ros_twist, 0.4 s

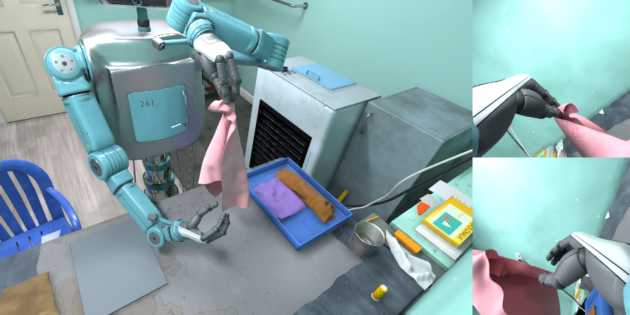R 540 8 215, -2 74 67, 100 5 -3, 30, tips 15 24 124, 21 70 125, 4 70 125. L 503 31 545, 46 12 -88, -88 -5 -47, 0, tips 15 -40 126, 22 -51 126, 4 -49 126. Base. Camera 945 -253 814, -62 46 -64, 53 84 9

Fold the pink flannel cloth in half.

right_twist: {linear: {x: -0.007, y: 0.050, z: 0.008}, angular: {x: 0.01, y: -0.01, z: 0.08}}
right_gripper: {position: 0.030}
right_thumb: {thumb_x: 0.000, thumb_y: 0.000, thumb_z: 0.000}
right_index: {index_x: 0.000, index_y: 0.000, index_z: 0.000}
right_middle: {middle_x: 0.000, middle_y: 0.000, middle_z: 0.000}
left_twist: {linear: {x: 0.000, y: 0.000, z: 0.000}, angular: {x: 0.00, y: 0.00, z: 0.00}}
left_gripper: {position: 0.000}
left_thumb: {thumb_x: 0.000, thumb_y: 0.000, thumb_z: 0.000}
left_index: {index_x: 0.000, index_y: 0.000, index_z: 0.000}
left_middle: {middle_x: 0.000, middle_y: 0.000, middle_z: 0.000}
cmd_vel: {linear: {x: 0.000, y: 0.000}, angular: {z: 0.000}}
